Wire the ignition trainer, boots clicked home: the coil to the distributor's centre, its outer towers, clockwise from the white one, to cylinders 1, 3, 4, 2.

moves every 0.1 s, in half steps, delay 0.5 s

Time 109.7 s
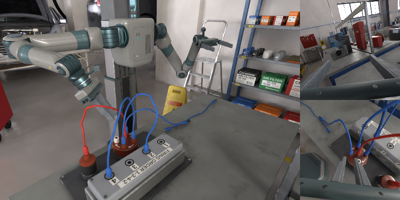C526 R464600413555584498484509402026e354536458 L619550539535507407407510466128e576619639

R614506562541558510500
R618532558541558510500
R616546554542558511505
R614556554541558510500
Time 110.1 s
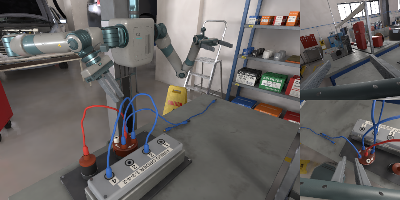C526 R472582422548588501451528417026e359534452 L619550539535507407407510466128e576619639

R611560554541558510503
R609562556541558510500
R608562557541560510504e628516441
R607562559541560510500
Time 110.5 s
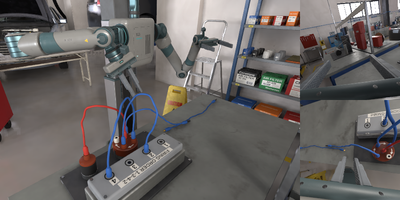C526 R491583432544590506425540447027e375531435 L619550539535507407407510466128e576619639

R607562562541560510504
R603564563541558510500
R600568564541558510503
R594574561538558510500
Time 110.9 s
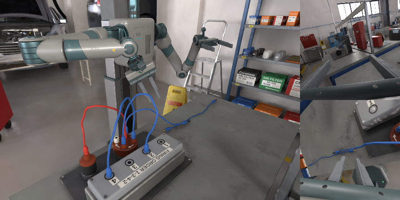C526 R511594441541590514411543486038e396533421 L619550539535507407407510466128e576619639

R588580556538558510500
R573582547535554511500e582554497
R559578535532548508500
R541568523525536505500
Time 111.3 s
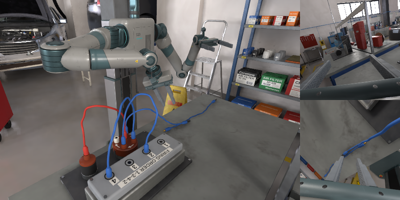C526 R529605451541589522410535527045e417538413 L619550539535507407407510466128e576619639

R525558513516526503500
R513540506510516500500
hold
hold
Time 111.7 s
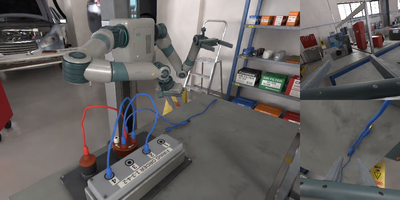C526 R544619460542586528423519561045e435547411 L619550539535507407407510466128e576619639

hold
hold
hold
hold
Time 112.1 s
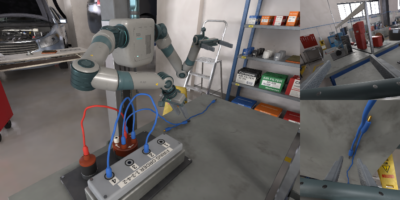C526 R548628462545584530432510573045e440554412 L619550539535507407407510466128e576619639

R497498500
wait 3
R503508503503500503497
R506518505506502505493
R511532509511502506500
R513540513512502507496
R513544513511502506500
